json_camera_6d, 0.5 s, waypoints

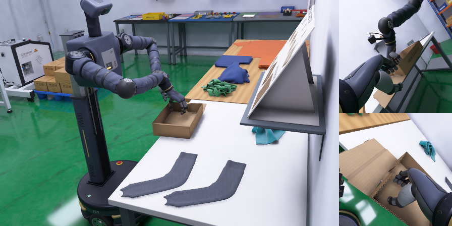R 45 -15 1769, -6 89 45, 98 13 -14, 49, tips 15 16 124, 21 79 125, 4 80 125, -13 78 122, -27 80 109. L -21 -94 1885, 27 93 -23, -20 29 93, 42, tips 15 -18 124, 21 -75 125, 3 -75 125, -12 -76 122, -28 -78 109. Base. Camera 1575, -8 -90 -42
{"right": {"position": [0.045, -0.015, 1.769], "rotation": [0.188, -0.429, 0.883, 0.981, 0.133, -0.144], "gripper": 0.049, "thumb": [0.015, 0.016, 0.124], "index": [0.021, 0.079, 0.125], "middle": [0.004, 0.080, 0.125], "ring": [-0.013, 0.078, 0.122], "little": [-0.027, 0.080, 0.109]}, "left": {"position": [-0.021, -0.094, 1.885], "rotation": [-0.940, 0.209, -0.271, -0.205, 0.290, 0.935], "gripper": 0.042, "thumb": [0.015, -0.018, 0.124], "index": [0.021, -0.075, 0.125], "middle": [0.003, -0.075, 0.125], "ring": [-0.012, -0.076, 0.122], "little": [-0.028, -0.078, 0.109]}, "base": [0.000, 0.000, 0.000]}

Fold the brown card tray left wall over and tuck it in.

{"right": {"position": [0.046, -0.026, 1.793], "rotation": [0.066, -0.427, 0.902, 0.998, 0.040, -0.054], "gripper": 0.041, "thumb": [0.015, 0.018, 0.124], "index": [0.021, 0.075, 0.125], "middle": [0.004, 0.075, 0.125], "ring": [-0.013, 0.076, 0.122], "little": [-0.027, 0.078, 0.109]}, "left": {"position": [-0.021, -0.095, 1.885], "rotation": [-0.940, 0.208, -0.272, -0.207, 0.290, 0.934], "gripper": 0.042, "thumb": [0.015, -0.018, 0.124], "index": [0.021, -0.075, 0.125], "middle": [0.004, -0.075, 0.125], "ring": [-0.012, -0.076, 0.121], "little": [-0.028, -0.078, 0.109]}, "base": [0.000, 0.000, 0.000]}
